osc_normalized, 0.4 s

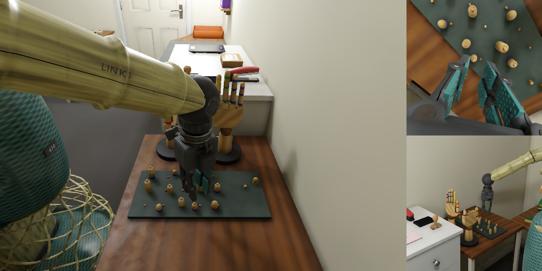R 668 -183 107, 0 0 -100, 83 55 0, 25. Base. Camera 674 -525 506, 2 81 -58, 100 -1 2

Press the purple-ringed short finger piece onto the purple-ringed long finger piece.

[0.022, -0.056, -0.162, 0.006, 0.007, 0.036, 0.55, 0.000, 0.000, 0.000]
